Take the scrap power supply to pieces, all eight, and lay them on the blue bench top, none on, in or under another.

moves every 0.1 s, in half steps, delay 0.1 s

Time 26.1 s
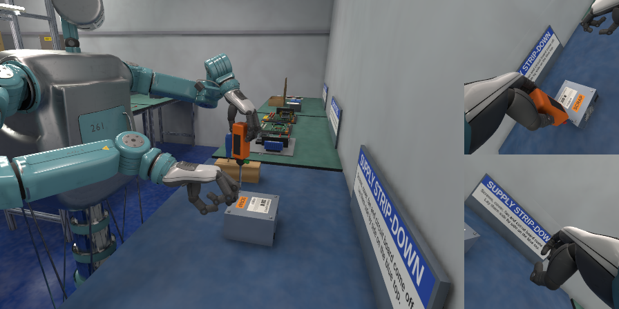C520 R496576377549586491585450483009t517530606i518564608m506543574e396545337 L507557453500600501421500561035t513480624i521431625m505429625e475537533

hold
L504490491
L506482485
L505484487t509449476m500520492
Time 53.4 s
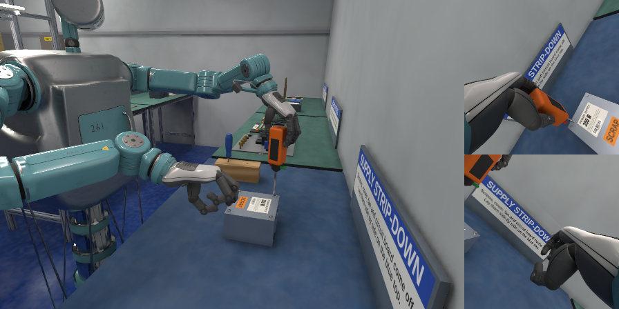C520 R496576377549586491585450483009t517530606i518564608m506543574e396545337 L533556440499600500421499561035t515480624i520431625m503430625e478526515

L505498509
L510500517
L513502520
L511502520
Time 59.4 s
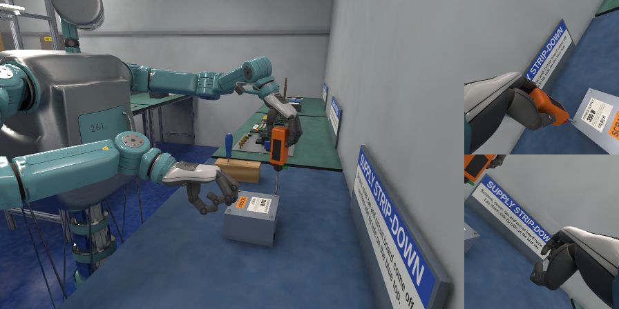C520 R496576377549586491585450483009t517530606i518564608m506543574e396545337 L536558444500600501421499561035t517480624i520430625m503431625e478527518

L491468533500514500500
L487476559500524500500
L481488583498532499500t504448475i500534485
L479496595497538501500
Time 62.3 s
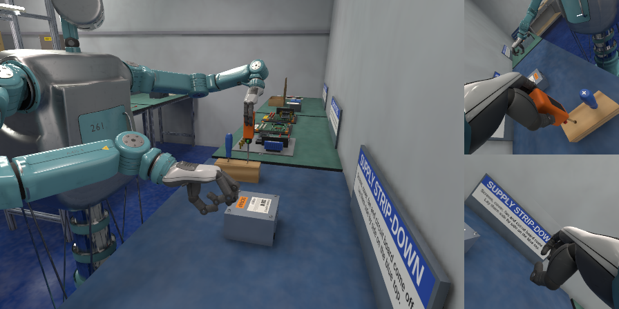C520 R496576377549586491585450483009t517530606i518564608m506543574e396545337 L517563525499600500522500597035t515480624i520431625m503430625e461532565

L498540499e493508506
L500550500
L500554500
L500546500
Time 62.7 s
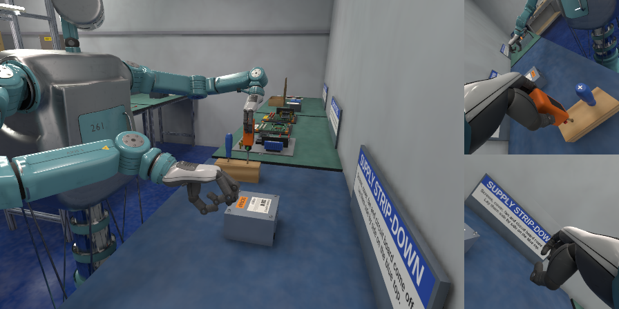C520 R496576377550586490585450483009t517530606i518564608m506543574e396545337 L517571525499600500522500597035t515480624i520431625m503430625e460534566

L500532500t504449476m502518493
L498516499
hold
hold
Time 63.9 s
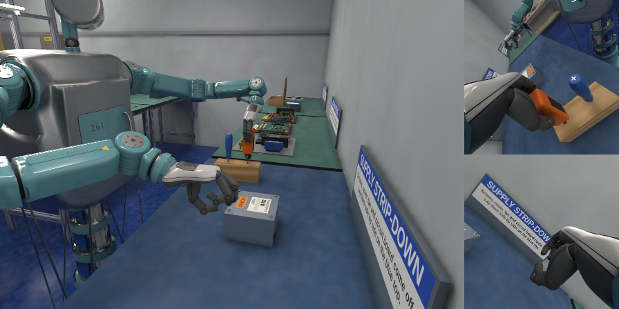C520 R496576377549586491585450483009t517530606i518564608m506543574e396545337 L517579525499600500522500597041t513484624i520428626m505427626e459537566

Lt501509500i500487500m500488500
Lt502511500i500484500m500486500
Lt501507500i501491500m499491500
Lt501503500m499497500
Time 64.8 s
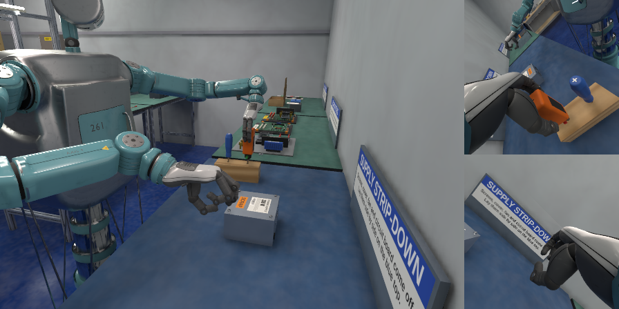C520 R496576377549586491585450483009t517530606i518564608m506543574e396545337 L517575525499600500523500597066t515494624i521412625m504413626e460535566

L500426500
L500440500
L500462500
L500484500
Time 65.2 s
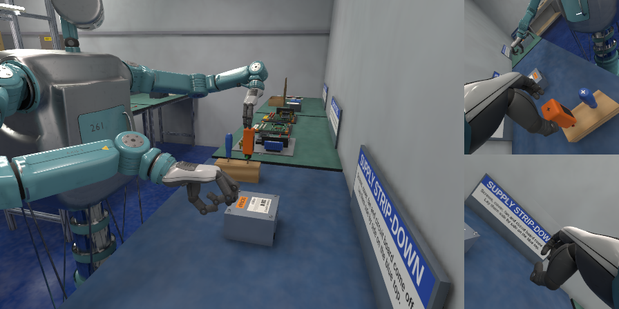C520 R496576377550586491585450483009t517530606i518564608m506543574e396545337 L517561525499600500522500597066t515494624i521412625m504413626e461531565

hold
hold
Lt500501500i499499500m500501499
Lt500504501i498495501m500512496
Lt500511501i496488501m501531482
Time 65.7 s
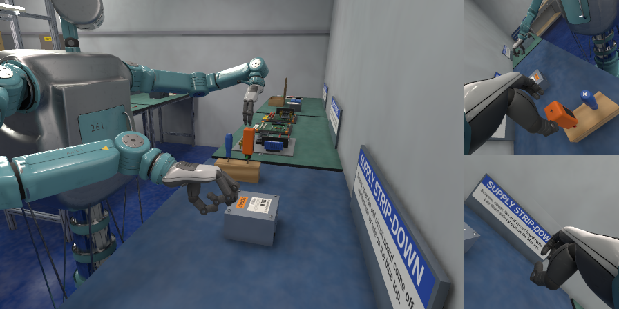C520 R496576377549586491585450483009t517530606i518564608m506543574e396545337 L517560525499600500522500597066t515494624i521412625m504414625e462531565

Lt500515499i495485499m502538464
Lt500514498i496488497m502530460
Lm502514470
hold
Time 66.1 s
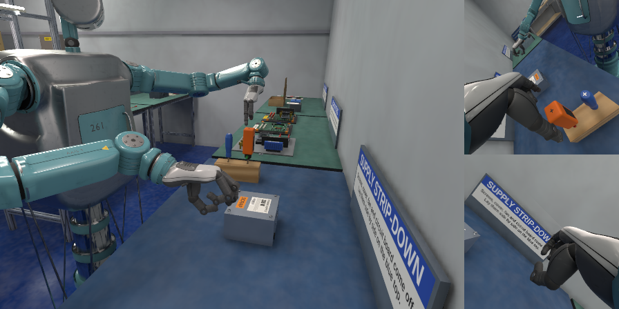C520 R496576377549586491585450483009t517530606i518564608m506543574e396545337 L517560525499600500522500597069t515510624i516397625m506454587e462531565

Lm500502493
Lm500501495
Lm500500496 E492500
E469499
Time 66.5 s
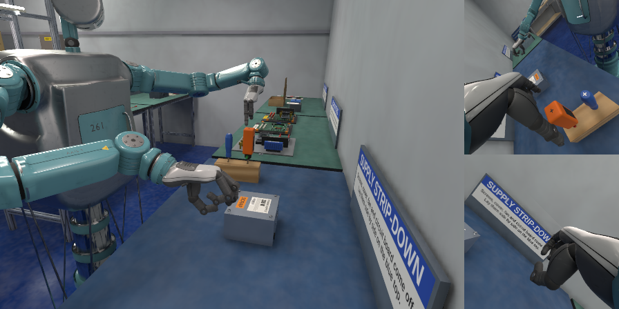C520 R496576377549586491585450483009t517530606i518564608m506543574e396545337 L517560525499600500522500597070t515512623i516398625m506457575e462531565

E436499
E405499
E387499
E388499
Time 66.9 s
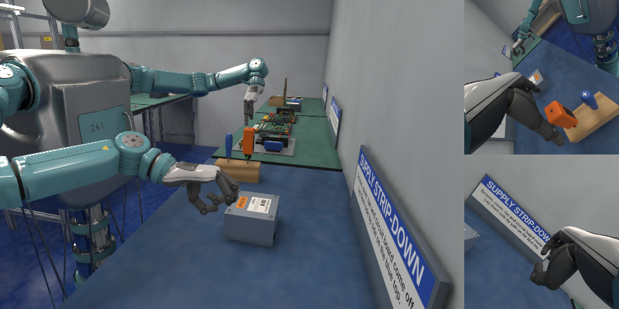C520 R496576377549586491585450483009t517530606i518564608m506543574e396545337 L517560525499600500522500597070t515512623i516398625m506456574e462531565

E407499
E440499
hold
hold
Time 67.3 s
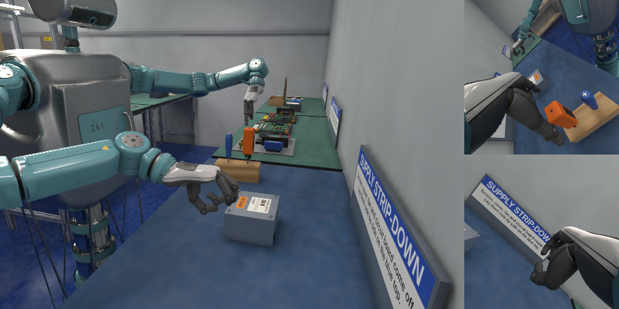C520 R496576377549586491585450483009t517530606i518564608m506543574e396545337 L517560525499600500522500597070t515512623i516398625m506456574e462531565

hold
hold
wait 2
R521492508499498509500 L495504478500494500500t500498501i499502501
R546484519499496517500 L491510452500488500500t500493501i499507500
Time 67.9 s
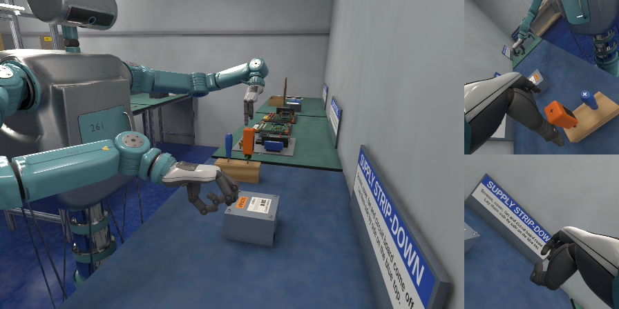C520 R496576377549586491585450483009t517530606i518564608m506543574e396545337 L517560525499600500522500597070t515512623i516398625m506456574e462531565

R570480537500492525500 L487518426498482501500t500489501i499511500e492510507
R584482553499488532500 L482524407497478499500t500487501i500511496
R584496568501486531500 L479524398497476499500t500489501i500511490
R574518577503484529500 L478526396497476499500i501512482
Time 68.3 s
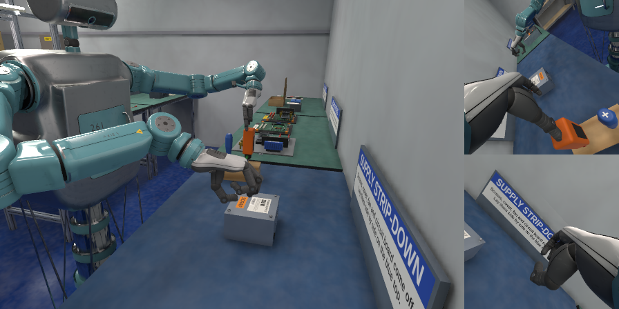C520 R511572386531595493594468490009t517530606i518564608m506543574e418539348 L514564508500600500508500600051t515500626i515412624m506456574e460534566

R562544577503484524500 L480528397497474499500t500498498i501510486
R553560576502484520500 L481532399496470499500t501496493i502509491
R544570574503484516500e552512578 L483536398496462499500t500491486i501510498
R537572570504486513500e542514575 L484540400497456499500t500489483i501511500
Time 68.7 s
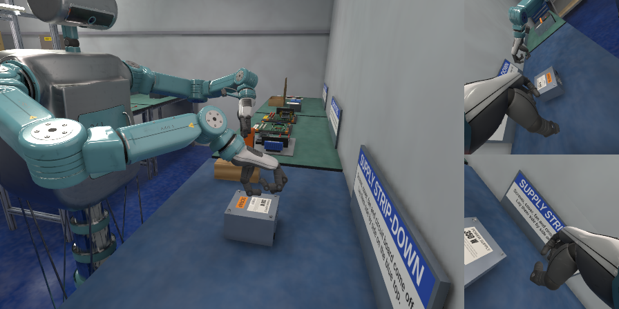C520 R522581401516599497599484500009t517530606i518564608m506543574e429539361 L510569489500600499491501600040t515495624i516424608m506456574e462538563

R528562556503490510500 L485542400497452497500t500490487i500505500
R517546541502492506500 L488546401495450497500t501490493i501505500
R509524522 L488548409495446497500t501490498
L491548419495442497500t502489499
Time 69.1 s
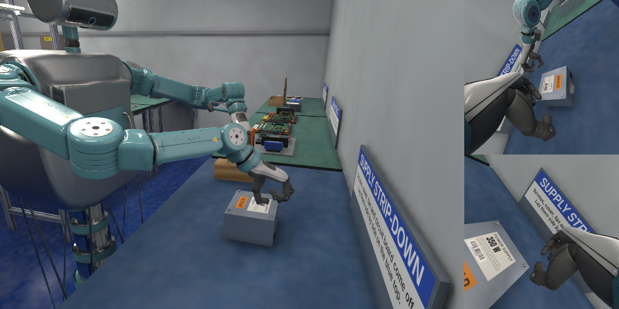C520 R528593413508600500599492508009t517530606i518564608m506543574e437542375 L507578468502600497458504591022t516482607i517433608m506456574e465544554

L501554435495442497500t500497500i500503499
L508558453495444497500t501492497i502512495m500500498
L510550480497452497500t500501500i500501500m499500500
L510536497499464496500t501498500i500498501m500500501
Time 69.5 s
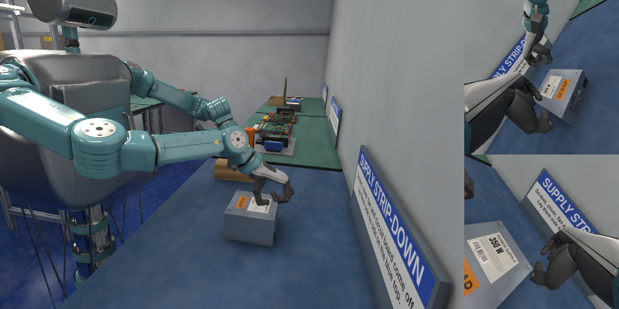C520 R528594414508600500599492508009t517530606i518564608m506543574e437542376 L507590453505600495425507566011t517473606i518438607m506456574e466554542

L507518502499480498500t500500501m500500501e498508492
L503506503i499497501
Lt500499500
hold
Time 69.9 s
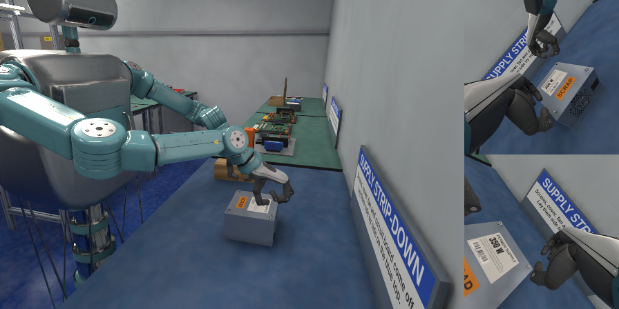C520 R528594414508600500599492508009t517530606i518564608m506543574e437542376 L508594453508600495415509552009t517471606i518437607m506456574e465557539

R500502500 L500502500500502500500
R500508500500508500500 L499508498500510500500
R500518500500518500500 L499518498500518500500
R499530498500528500500 L498530501500528500500
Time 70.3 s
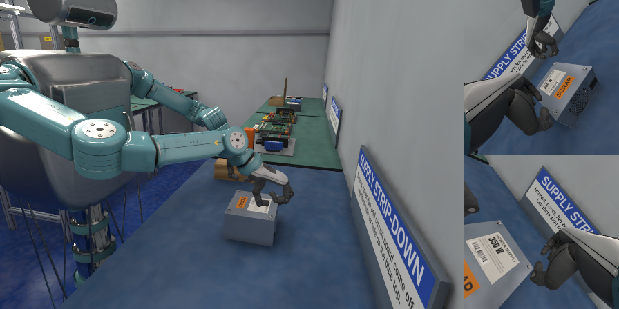C520 R528596414508600500600492502009t517530606i518564608m506543574e437544377 L508596453507600495419509558009t517470606i518436608m506456574e465557540

R499536498501534497500 L497536499500534500500
R499534498499526498500 L499532498500526500500
R500526500 L500524500500512500500
R500516500500502500500 L498518501500504500500
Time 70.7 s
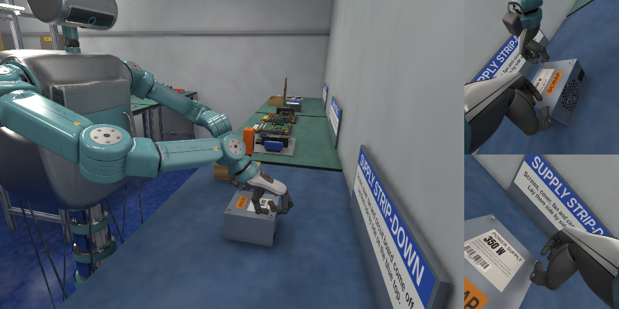C520 R528602414509600499598491485009t517530606i518564608m506543574e437547381 L508602453506600494430509571009t517470606i518436608m506456574e464557542

R498512501 L497512499
L500506500
R500502500
hold
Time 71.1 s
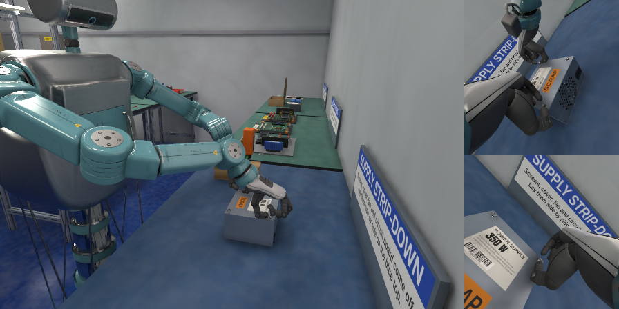C520 R528605414509600499598491485009t517530606i518564608m506543574e437548382 L508604453506600494431509572009t517470606i518436608m506456574e464558542

hold
Rt500503500i500497500 Lt500497500i500503500
R500498500t500505500i500495500 Lt500495500i501505500
Ri500495500
Ri500495500 Li501505500
Rt500497500i501495500 Lt500498500i500505500
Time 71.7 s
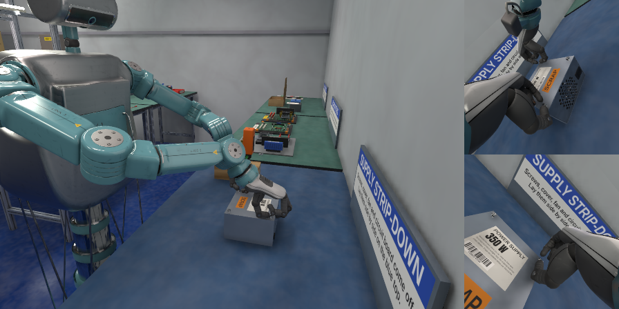C520 R528604414509600499598491485004t517533607i518561608m506543574e437548382 L508604453506600494431509572003t518467606i518440608m506456574e464558542

Ri501495500 Lt500501500i500505500
Ri501494500 Lt500504500i500505500
Ri500495500 Li501505500
Rt500502499i500498499m500500499 Lt500498499i500502499m500500499
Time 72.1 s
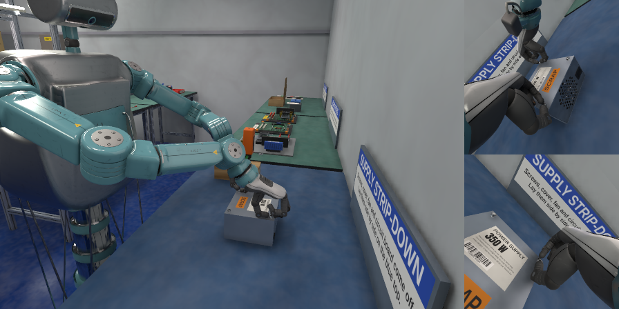C520 R528604414509600499598491485003t517531607i519554608m506543574e437548382 L508604453506600494431509572001t517468606i519446608m506457574e464558542

Rt500504499i500499498m500500497 Lm500500497
R500500500i500499498 Lt500496499
Rm500500497 Li500501499m500500497
Rm500500497 Lm500500497
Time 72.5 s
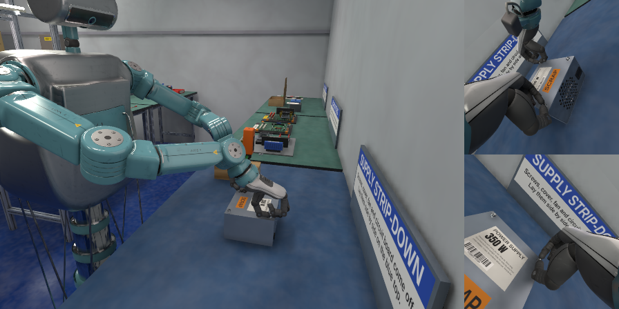C520 R528604414509600499598491485000t517533606i519553607m506543572e437548382 L508604453506600494431509572000t517466606i519447608m506456572e464558542

R502500499500494500500 L500502500500492500500t500498500i500502499
R502500499500484500500m500500498 L500502500500484500500m500500498
R502500499500478500500 L500502500500478500500
R502500499500474500500 L500502500500474500500
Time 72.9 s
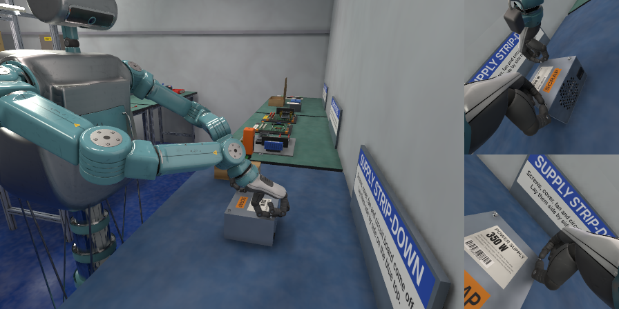C520 R528604414509600499599491490000t517534606i519553607m506543569e436548381 L508604453507600494427509568000t517465606i519446608m506456569e463559541

R502500499500472500500 L500502500500472500500
R502500499500472500500 L500502500500472500500
R500502500500476500500i500498500 L500502500500476500500
R500502500500480500500t500501500 L500502500500480500500
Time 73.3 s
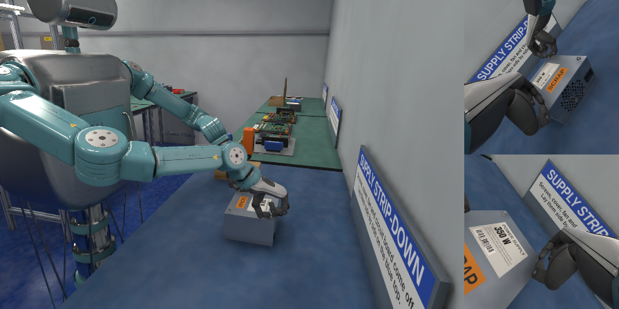C520 R528604414509600501599491510000t517534606i519553607m506543569e436547378 L508604453508600495415509552000t517465606i519446608m506456568e462562538

R501502502500484500500e501492497 L500502500500484500500
R500502500500490500500 L500502500500488500500
Rt500501499
R502504499501498502500
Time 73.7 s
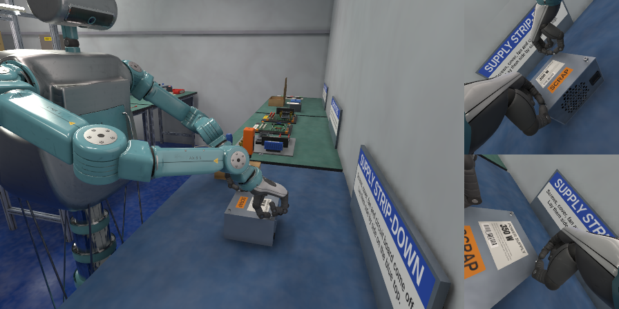C520 R528604414509600502597491522000t517534606i519553608m506543569e436546377 L508604453508600496409509541000t517465606i519446608m506456568e461564536

hold
R500502500500500500500
hold
hold
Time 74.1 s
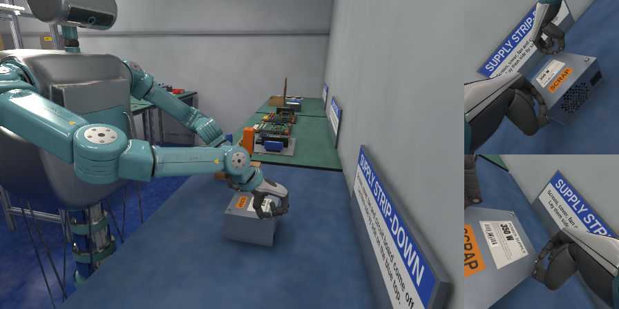C520 R528604414509600502597491523000t517534606i519553608m506543569e436546377 L508604453508600496409509540000t517465606i519446608m506456568e461564536

hold
R500500500 L500498500
R500496500 L500496500
R500492500 L502492499
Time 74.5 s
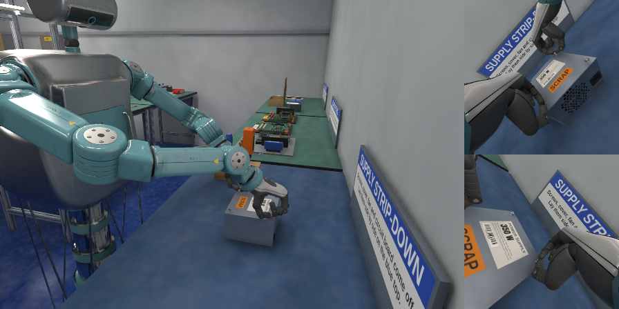C520 R528604414509600502597491522000t517534606i519553608m506543569e436546377 L508604453508600496409509541000t517465606i519446608m506456568e462564536

R502486499t500502499i500497499 L500486500
R500482500 L500482500
R491484499 L503480510
R478488496 L506482519e506484519
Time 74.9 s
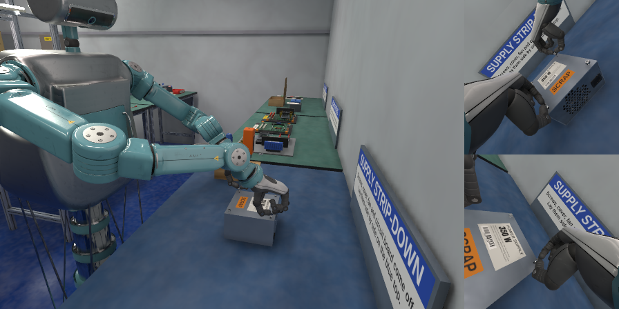C520 R528601414509600502597491522000t517534606i519553608m506543568e436545376 L508601453508600496409509541000t517465606i519447608m506456568e462563536

R460488492 L511496541500498500500
R445488490500504500500 L517514560t501497499
R429492487500508500500 L516542558501498502500
R420498485501510502500 L512566546
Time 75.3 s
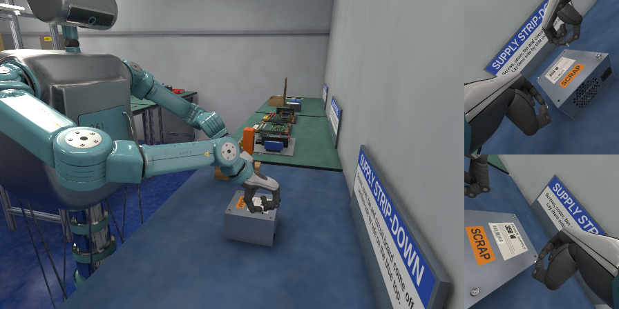C520 R521599412509600502597491521000t517535606i519553609m506543568e431545367 L510601461508600496409509540000t517465606i519447608m506456568e461561543

R416502484501510502500e452508442 L510580539
R416506484501512502500e452506448 L511580534
R418522486501512502500 L508568525
R427538487501510502500 L502552514
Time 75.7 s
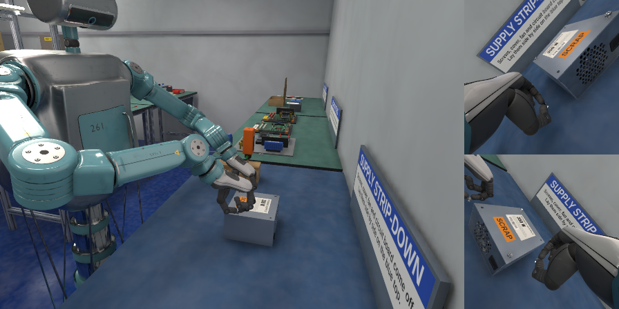C520 R503599409509600501599491513000t517535606i519553609m506543568e421548355 L513616470507600497408508539000t518465607i519447608m506456568e456564548

R442556489501508502500 L499534504
R456568493498506501500 L501520502
R463574495498504501500 L501510502500498500500
R467574496501504502500
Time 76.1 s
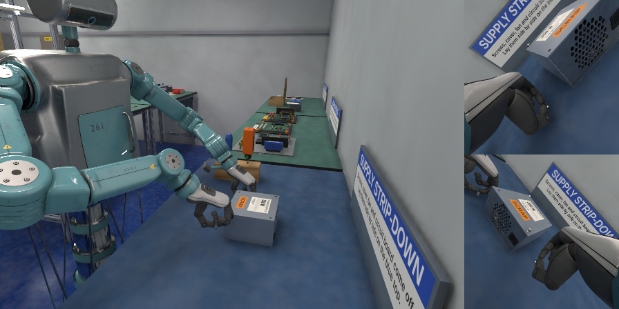C520 R490609407509600501599491507000t517535606i519553609m506543568e412554351 L513624472508600497408508539000t518465607i519446608m506456568e454567548

R477562495501504502500e482524503 L500502500
R489546497e491516505
R497528499e495510506
R500518500e497508505
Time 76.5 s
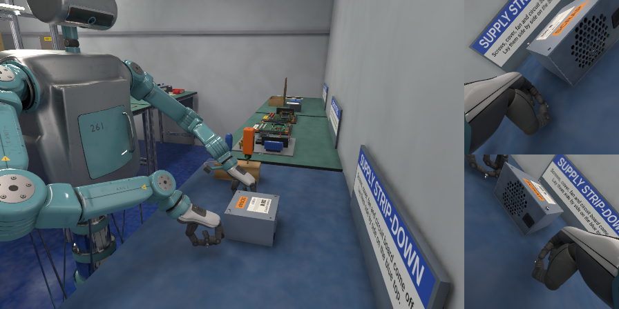C520 R485622406508600500600492505000t517535606i519553609m506543568e408560352 L513624472508600497408508539000t518465606i519446608m506456568e454567548

Re501504502
R498506501500500500500
hold
hold
